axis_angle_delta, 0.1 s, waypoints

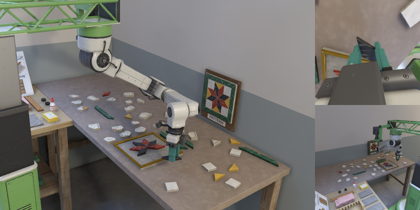R 506 -341 75, 0 -1 -100, -92 -39 0, 33. Base. Camera -487 -1238 897, 64 66 -40, 73 -68 5

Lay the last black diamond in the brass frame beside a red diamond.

position: 1.7 6.7 -0.1; rotation: 0.04 0.02 -1.00 13.3; gripper: 0.0
base: 0.0 0.0 0.0
